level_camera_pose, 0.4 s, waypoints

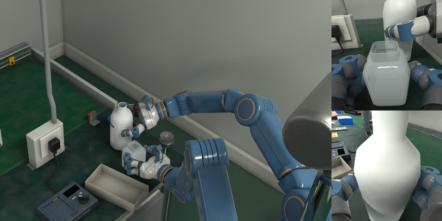R -40 1193 1315, -93 25 -28, -29 -1 96, 65, tips 0 -45 116, 15 43 117, -15 43 117. L 13 1228 1203, -69 14 71, 71 0 70, 54, tips 0 39 115, 15 -37 117, -16 -38 117. Camera 1303, 5 65 76, 100 -8 0
R490798579407525472471499596065t500500500i500500500m500500500 L503807551431514571571500570054t500500500i500500500m500500500

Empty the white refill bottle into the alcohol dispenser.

R491792577411531467461484591050t500522495i500481496m500481496 L511807545434514574575500567039t500480494i500518494m502519494
